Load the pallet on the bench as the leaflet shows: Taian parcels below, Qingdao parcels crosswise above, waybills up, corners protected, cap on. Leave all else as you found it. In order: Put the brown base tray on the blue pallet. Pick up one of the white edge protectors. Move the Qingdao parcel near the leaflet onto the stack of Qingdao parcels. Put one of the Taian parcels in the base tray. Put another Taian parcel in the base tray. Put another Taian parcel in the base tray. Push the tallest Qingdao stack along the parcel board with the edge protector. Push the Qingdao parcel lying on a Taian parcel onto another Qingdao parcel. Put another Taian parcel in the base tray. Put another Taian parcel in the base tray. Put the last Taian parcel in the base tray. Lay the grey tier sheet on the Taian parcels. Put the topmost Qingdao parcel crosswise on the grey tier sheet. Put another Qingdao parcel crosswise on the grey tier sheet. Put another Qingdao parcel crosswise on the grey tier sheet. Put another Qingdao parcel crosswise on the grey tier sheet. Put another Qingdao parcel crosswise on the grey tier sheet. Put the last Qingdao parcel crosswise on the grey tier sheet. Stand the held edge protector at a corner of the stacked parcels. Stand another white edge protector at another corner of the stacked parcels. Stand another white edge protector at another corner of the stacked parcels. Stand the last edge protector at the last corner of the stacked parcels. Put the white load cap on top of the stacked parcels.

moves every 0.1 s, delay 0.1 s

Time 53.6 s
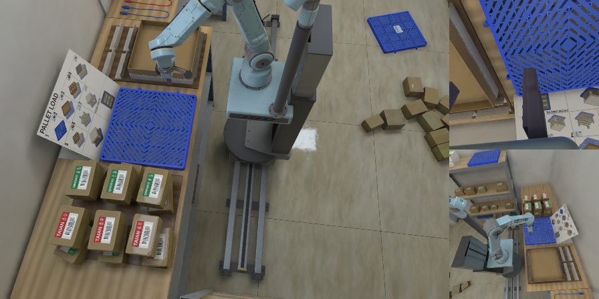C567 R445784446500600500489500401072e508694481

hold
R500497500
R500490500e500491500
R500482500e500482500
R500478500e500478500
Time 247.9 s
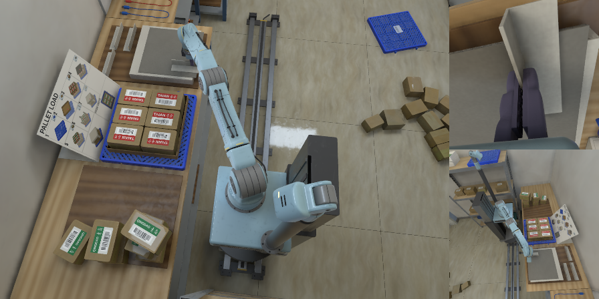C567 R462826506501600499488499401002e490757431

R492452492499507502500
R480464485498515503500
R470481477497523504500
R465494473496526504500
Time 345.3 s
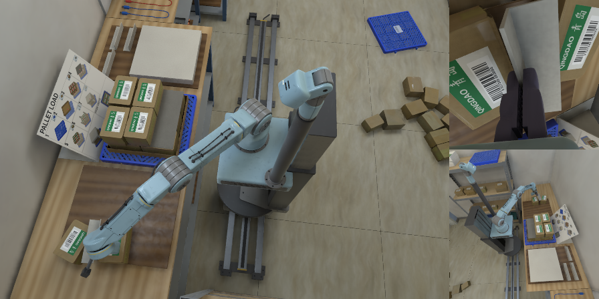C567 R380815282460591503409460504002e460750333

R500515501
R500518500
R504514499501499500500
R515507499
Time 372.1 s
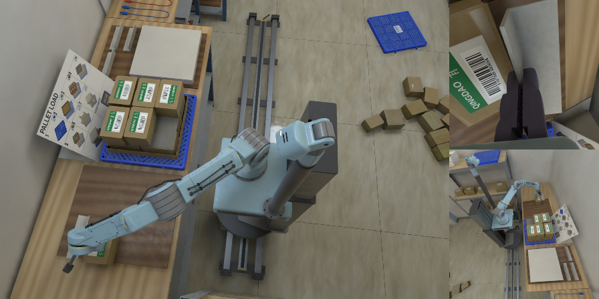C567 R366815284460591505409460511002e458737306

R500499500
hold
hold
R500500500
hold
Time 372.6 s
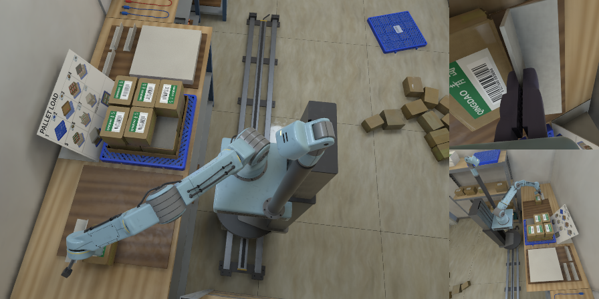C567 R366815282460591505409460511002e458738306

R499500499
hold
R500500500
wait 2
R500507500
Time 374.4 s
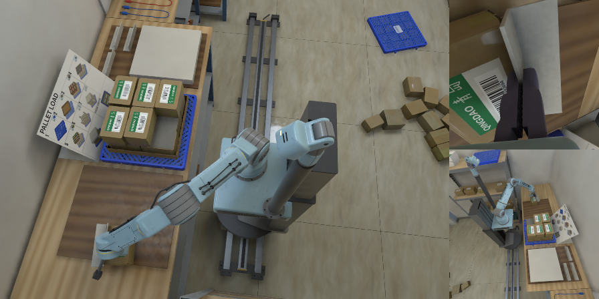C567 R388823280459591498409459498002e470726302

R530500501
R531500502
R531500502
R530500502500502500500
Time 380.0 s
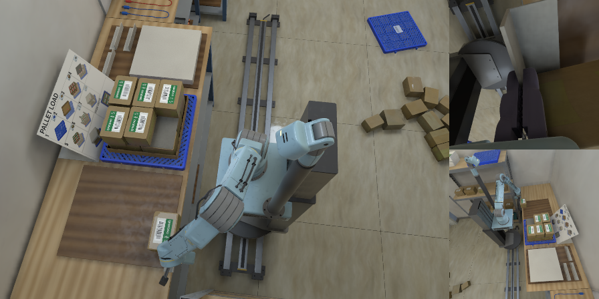C567 R454829277492600500401492512002e499711297

R497472551
R498472550
R498472550
R497472550
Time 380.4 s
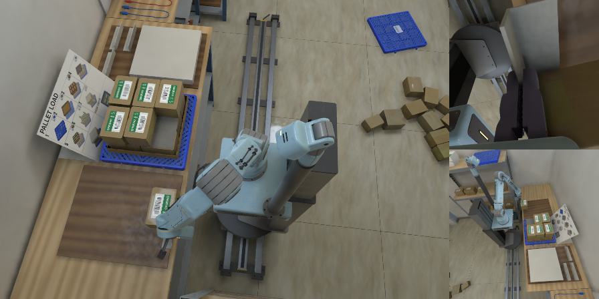C567 R452817298492600500401492511002e498697313

R497472550
R497472551
R497473551
R497473549501501501500
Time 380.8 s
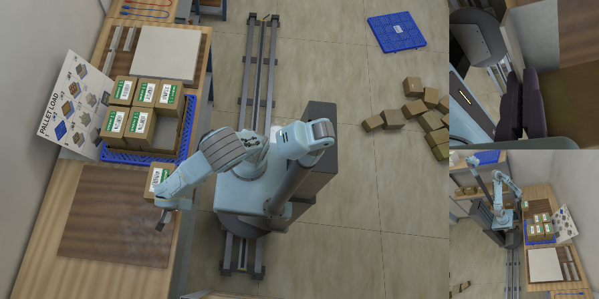C567 R451804320493600500401493511002e501686331

R497475545
R498477540
R497481534
R497486526
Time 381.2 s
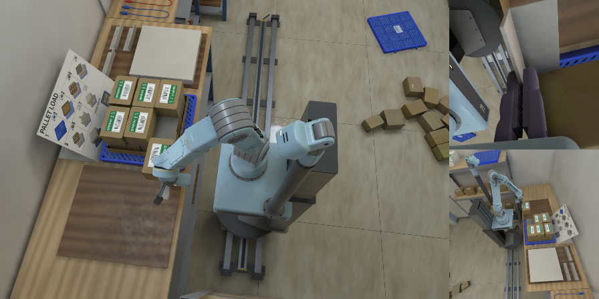C567 R451794340492600500401492512002e506680347

R498492514
R499497504501500500500
hold
hold
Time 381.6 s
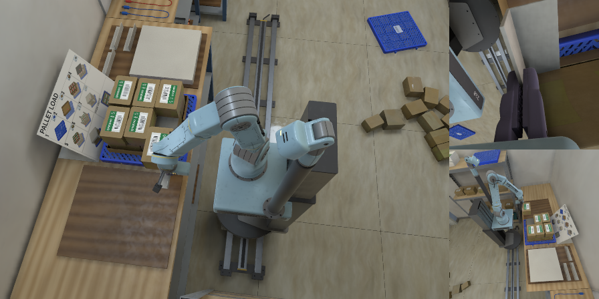C567 R450790347492600500401492512002e508678352

hold
hold
B500499500
B500497500
B500495500
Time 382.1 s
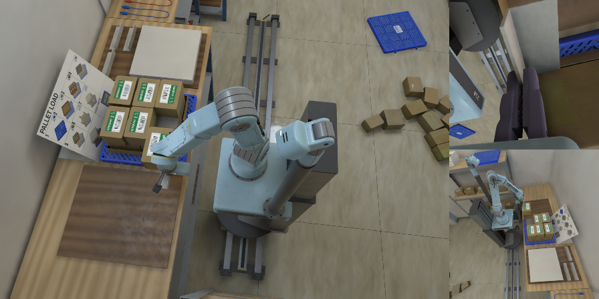C567 R450790347492600500401492512002e508678353

B500494500
B500493500
B500491500
B500490500
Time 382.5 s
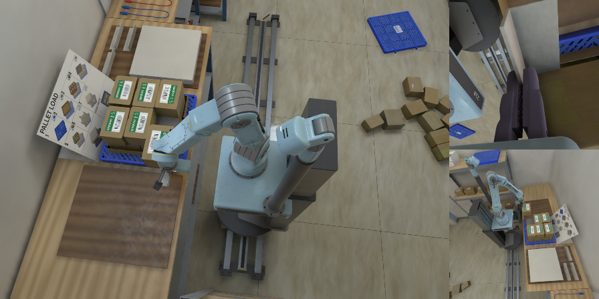C567 R450790350492600500401492512002e508678355

B500490500
B500491500
B500490500
B500490500
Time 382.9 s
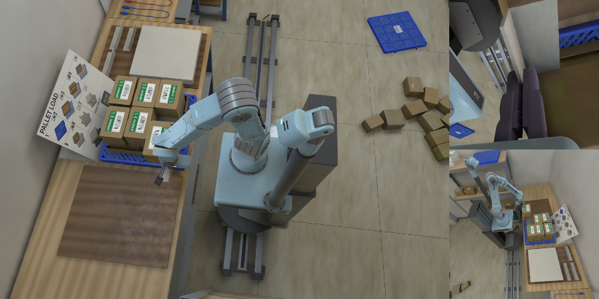C567 R451790354492600500401492512002e509678359

B500490500
B500491500
B500491500
B500492500
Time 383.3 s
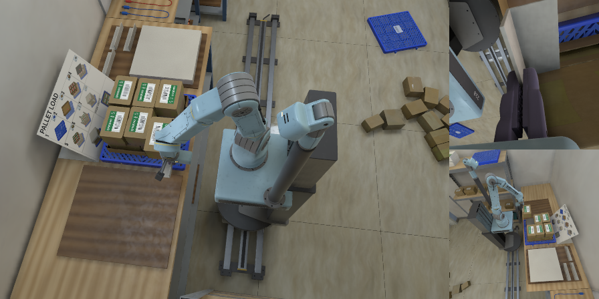C567 R451790359492600500401492512002e510678363

B500494500
B500495500
B500496500
hold
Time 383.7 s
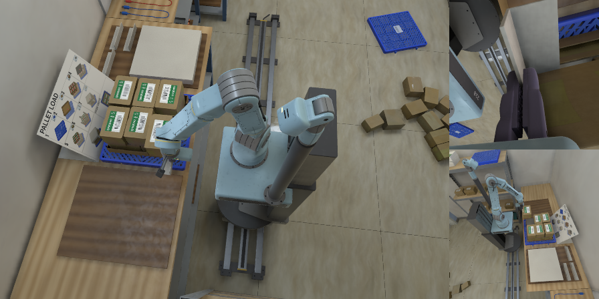C567 R452790361492600500401492512002e510678366

B500499500
hold
B500498500
B500496500
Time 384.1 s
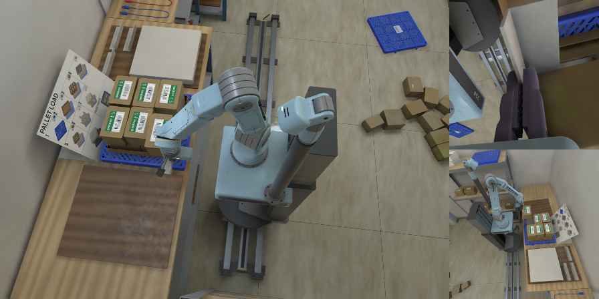C567 R452790362492600500401492512002e510678367

B500494500
B500493500
B500492500
B500491500
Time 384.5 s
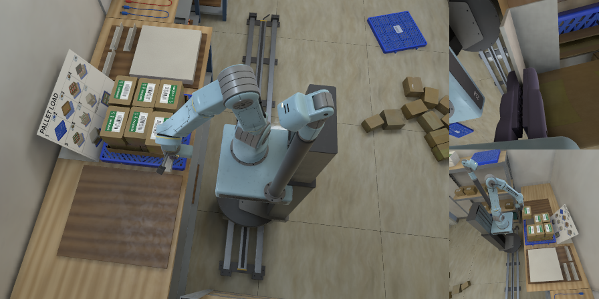C567 R452790364492600500401492512002e510678369

B500491500
B500490500
B500490500
B500490500
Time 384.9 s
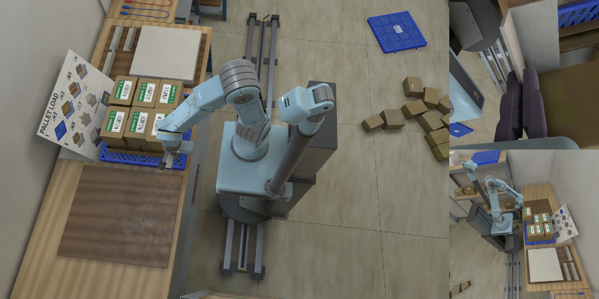C567 R453790369492600500401492512002e511678375

B500490500
B500491500
B500492500
B500492500
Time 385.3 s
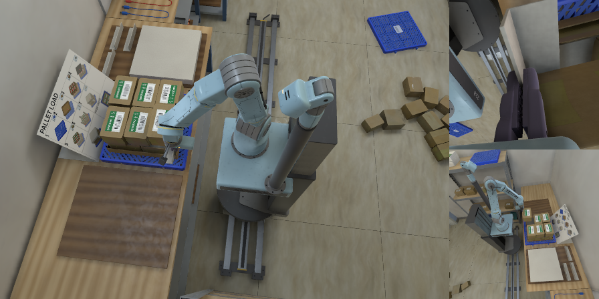C567 R453790373492600500401492512002e511678378

B500493500
B500495500
B500496500
hold
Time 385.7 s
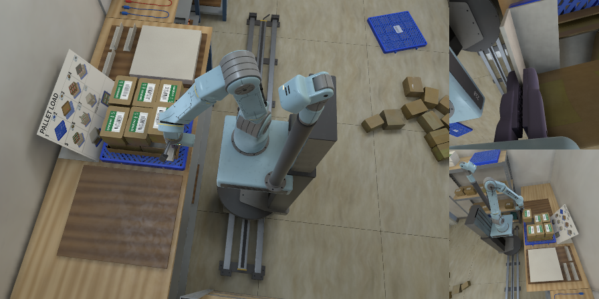C567 R453790375492600500401492512002e512678381

hold
B500498500
B500495500
B500493500
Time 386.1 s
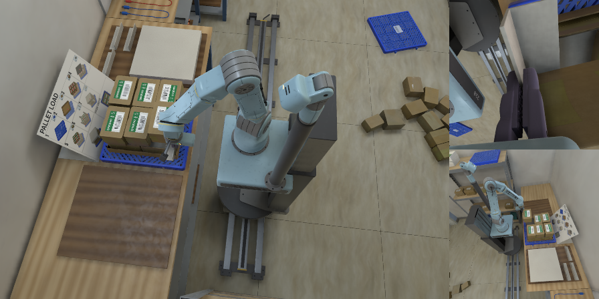C567 R453790376492600500401492512002e512678381

B500493499
B500495500
hold
hold
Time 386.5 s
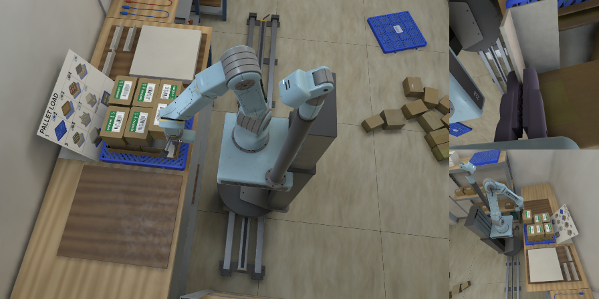C567 R454790379492600500401492512002e512678384

hold
hold
R500507500500500499500
R500516501500500498500
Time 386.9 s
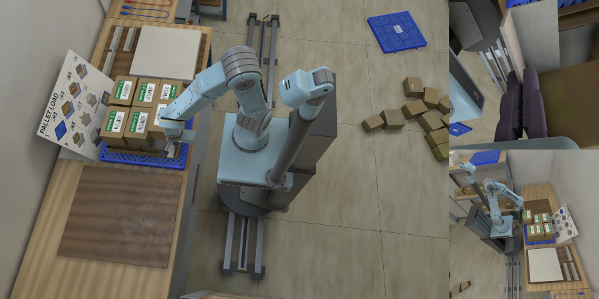C567 R454790379492600500401492512002e512678384

R499523501501500498500
R499526501501500497500
R499528501500500497500
R499528502500500496500
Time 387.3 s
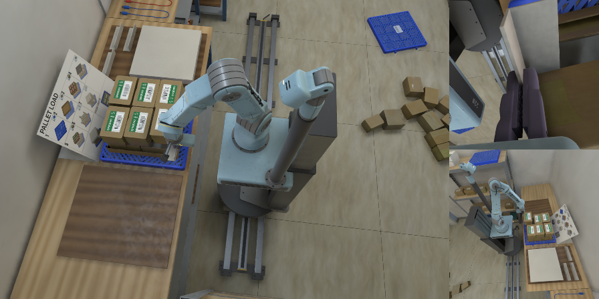C567 R453801379497600500401497512002e503682377

R498520502499500493500
R496511501499500489500
R496503501499500486500
R496499500499500485500
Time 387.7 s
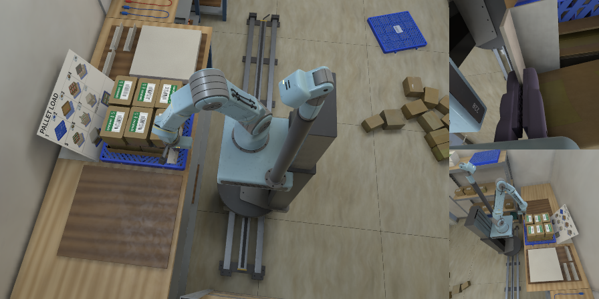C567 R452808380510599498401510512002e490687374

R497497501499500485500
R499497501499500487500
R506497499499500491500
R515498498
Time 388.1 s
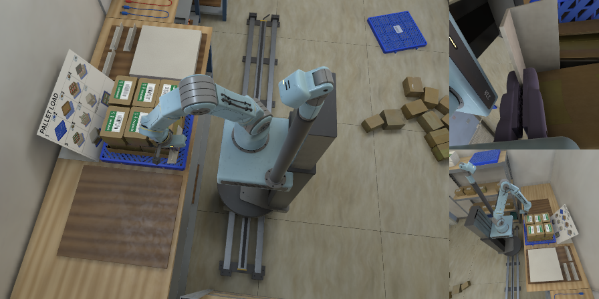C567 R452807380532595496406532512002e482692372

R522500497500500498500
R525501497500500498500
R521502498500500498500
R517502498
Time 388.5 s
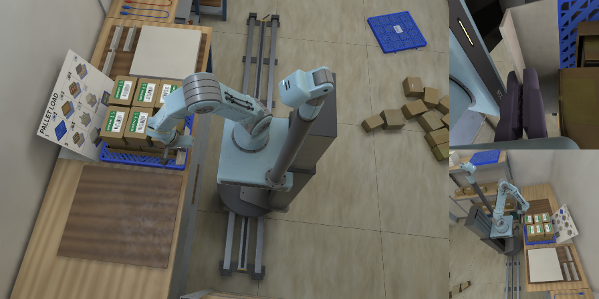C567 R461807379534594496407534511002e485690373

R510501498
R504500499500500501500
R501500501500500505500
R500500503501500511500
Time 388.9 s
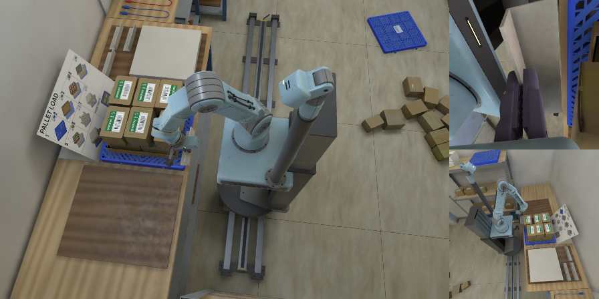C567 R465808378533594496406533511002e487689373

R499499503502500517500
R497499503503500519500
R489499504502500514500
R480499504501500508500
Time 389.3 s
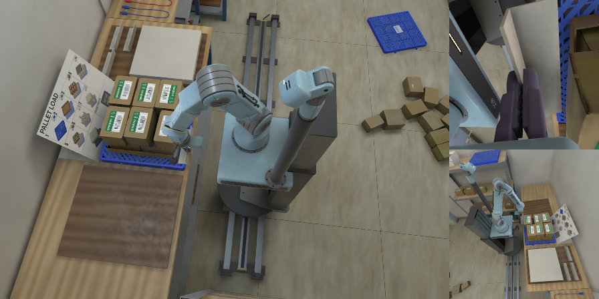C567 R464808379510600499401510512002e495685375

R478500503
R484500502
R491500501
R496500501
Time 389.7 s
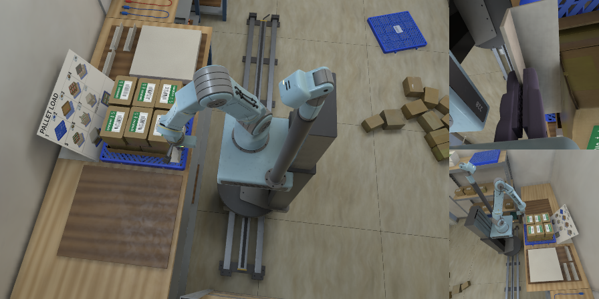C567 R456808381506600499401506512002e493686375

R499500500
hold
hold
R504486499
R507471499
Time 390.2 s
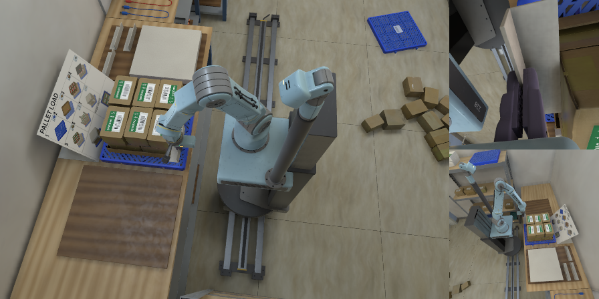C567 R455807381506600499401506512002e493686375

R506455500
R500449500500498500500
R494458501500490500500
R489476501500481500500
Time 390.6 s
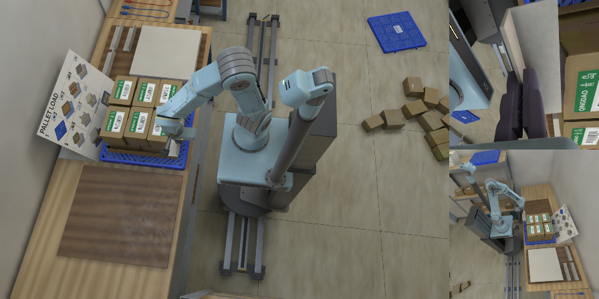C567 R457788380505600499401505509002e509679384

R483490500500474501500
R482497501499471501500
R483500501499470501500
R482500501500470501500
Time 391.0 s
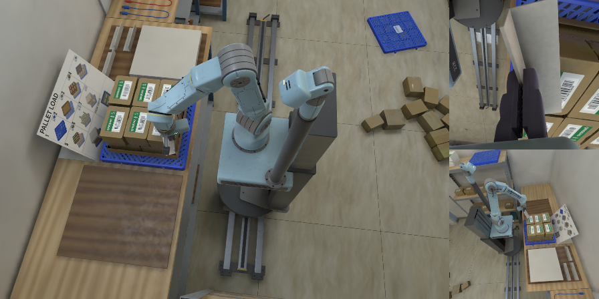C567 R450784381504600500405504469002e509678386

R483500501500470501500
R482500501499470501500
R482500500499470501500
R483500500499470501500
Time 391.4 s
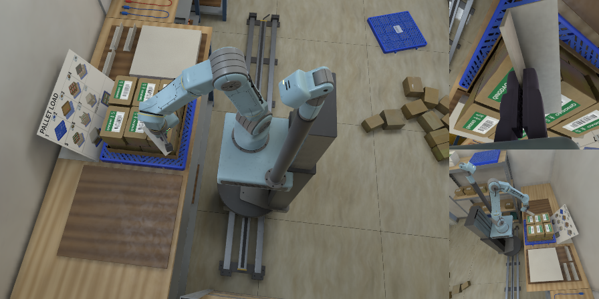C567 R442784381503600500428502431002e504680385

R482500501500470501500
R482500501500471501500
R483502501499470501500
R485505501499473501500
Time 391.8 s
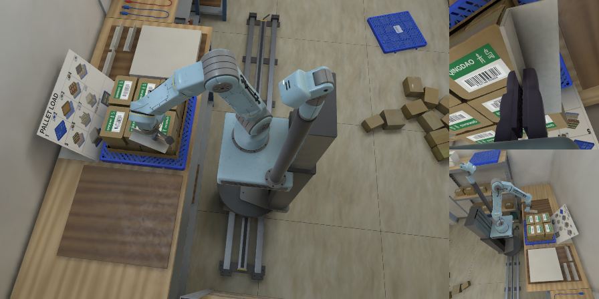C567 R434784381502600500466501406002e498682385

R490516501500483501500
R496527500500493501500e482509490
R499531500500498500500
R500528500
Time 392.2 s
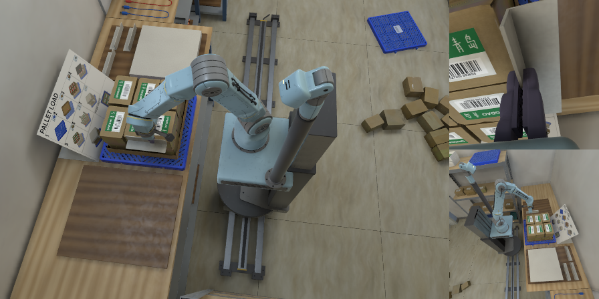C567 R431792382501600500488500401002e491685383

R501517504
R502505507
R501499508
R501499507
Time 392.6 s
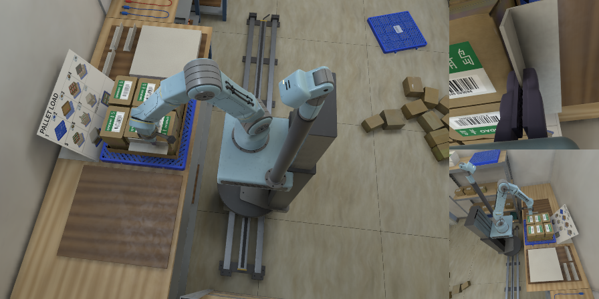C567 R431798384501600500488500401002e486687382

R501500505
hold
R500500501
hold
hold
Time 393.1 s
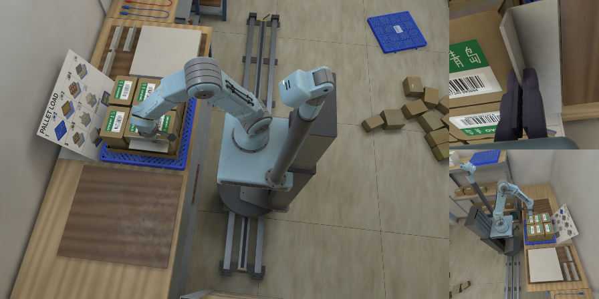C567 R431798385501600500488500401002e486687383

hold
hold
R500500501
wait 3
R499485497
R494472494
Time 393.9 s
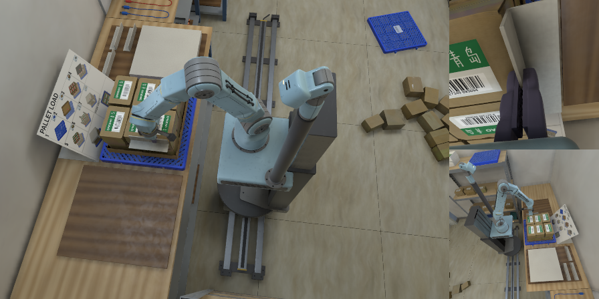C567 R431798386501600500488500401002e486687383

R475472497
R454482501
R441491503
R444499502
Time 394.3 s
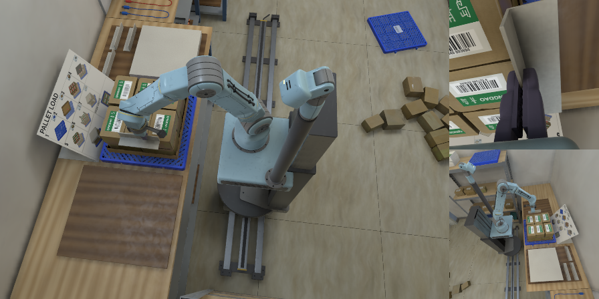C567 R417787385502600500488500401002e481690382

R457510502
R474520502
R489525501
R497526500
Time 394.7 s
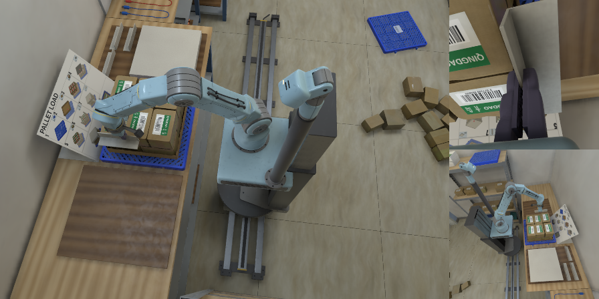C567 R402791385502600500488500401002e470697382

R500517503
R502506507
R502499508
R501499507
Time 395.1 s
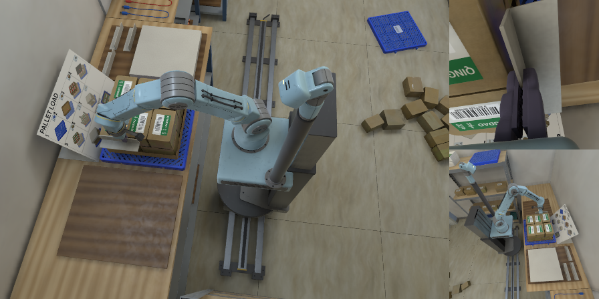C567 R401799387501600500488500401002e467700382

R500500505
R500500503
hold
hold
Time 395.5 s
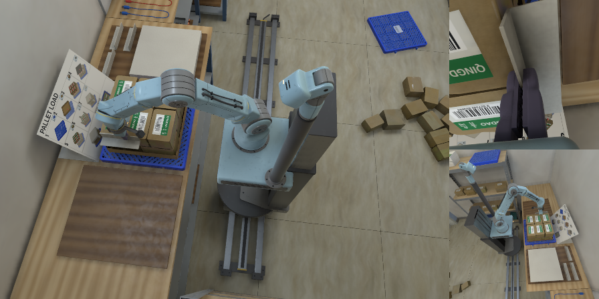C567 R401798389501600500488500401002e467699383

R500485497
R500468495
R502453498498502498500
R503446505494505496500
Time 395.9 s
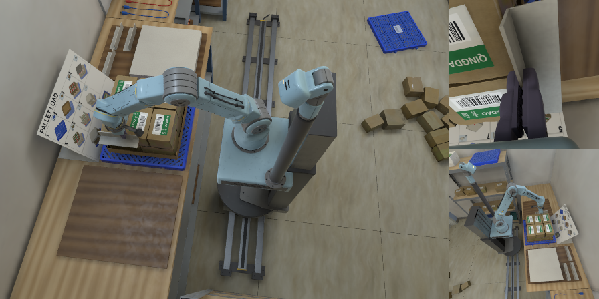C567 R401792388501600500488500401002e470697383

R506455514489509492500
R509471520485513488500
R510484522482516485500e490505524
R510490523481516485500e487507524
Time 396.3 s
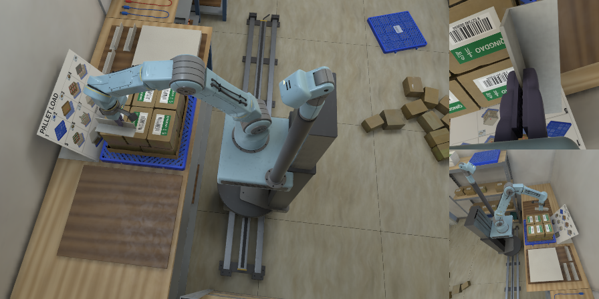C567 R404773393511598485474488404002e474693391

R510494522482516486500
R510496523482516486500
R510497526479518484500
R511497530476521482500
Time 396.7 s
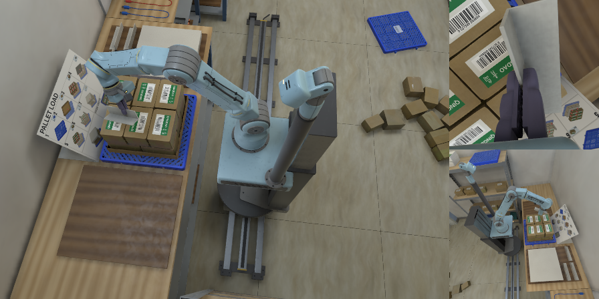C567 R408769402524586455447472420002e468696402

R511497532476521481500
R511496531476521481500
R510495531475522481500
R510495533475522481500
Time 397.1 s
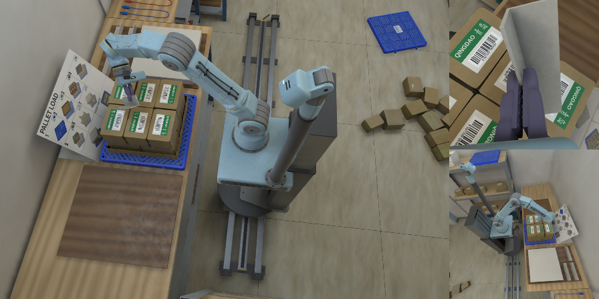C567 R413768416524557421418468453002e464702420

R509495534476522481500
R508496533476521482500e510513545
R508496533476521482500e517511548
R507496531479518484500e520509542
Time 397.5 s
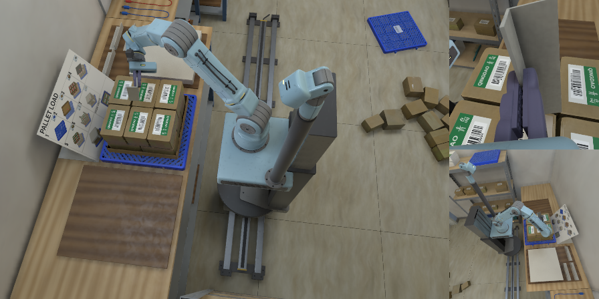C567 R417765432501514401401488497002e468709444

R504497519487511490500e513505525
hold
hold
hold
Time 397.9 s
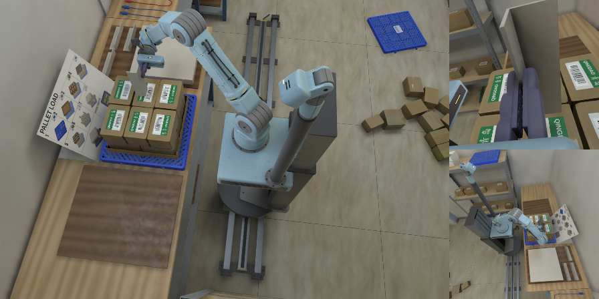C567 R418764439488499401401501512002e471710450

B500501500
B500509500
B500523500
R500500498 B500538500
